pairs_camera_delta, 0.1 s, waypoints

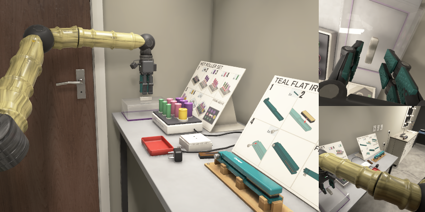R -66 -81 1442, -1 97 24, -30 -23 93, 43. Camera 1240, 1 -97 -23

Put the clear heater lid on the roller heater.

position x=-1 y=+6 z=+1 rotation rx=+0.2 ry=+0.2 rz=+0.1 grip=+1
